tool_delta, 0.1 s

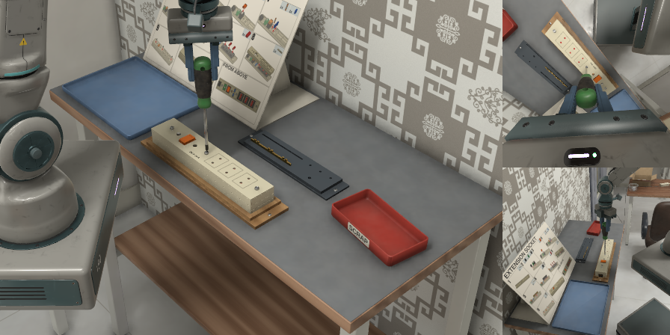R -98 722 1245, 0 100 0, -100 0 -8, 31. Base. Camera 951, -1 60 80, 100 1 0

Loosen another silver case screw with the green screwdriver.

R500500507500500510491 B500500500
